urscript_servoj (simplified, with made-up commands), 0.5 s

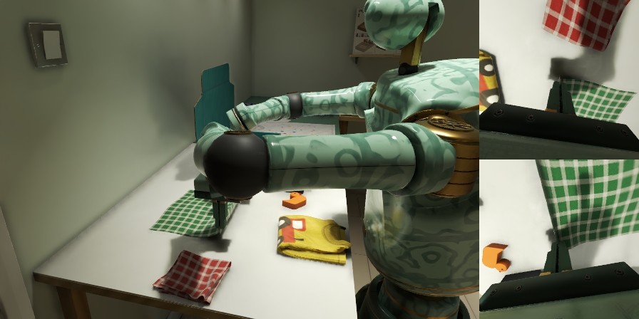R joints 92 27 -83 100 117 -115 19, 509 -96 830, 0 -2 -100, 100 2 0, 2. L joints 108 31 -104 103 -117 93 134, 507 119 831, 0 -1 -100, 100 1 0, 2. Torso joints 210. Base. Camera 284 767 1266, 24 -90 -37, -97 -26 0
right: servoj([1.6082, 0.4717, -1.4557, 1.7442, 2.0503, -2.0052, 0.3302])
right: rq_move(251)
left: servoj([1.8886, 0.5399, -1.8126, 1.7937, -2.0334, 1.6157, 2.3377])
left: rq_move(251)
set_torso([0.210])
set_base([0.000, 0.000, 0.0000])

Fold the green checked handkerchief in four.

right: servoj([1.6889, 0.5150, -1.5004, 1.9367, 2.1453, -2.0095, 0.4991])
right: rq_move(248)
left: servoj([1.9369, 0.6057, -1.7844, 1.9991, -2.0379, 1.6720, 2.4483])
left: rq_move(255)
set_base([0.000, 0.000, 0.0003])
